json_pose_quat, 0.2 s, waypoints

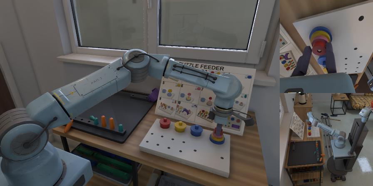R 480 -499 77, 0 0 -100, -100 1 0, 35. Base. Camera -156 -474 532, 81 39 -44, 42 -91 -3
{"arm": {"position": [0.480, -0.499, 0.077], "rotation": [0.000, -0.704, 0.710, 0.000], "gripper": 0.035}, "base": [0.000, 0.000, 0.000]}

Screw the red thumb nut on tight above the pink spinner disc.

{"arm": {"position": [0.478, -0.502, 0.076], "rotation": [0.000, -0.739, 0.673, 0.000], "gripper": 0.039}}
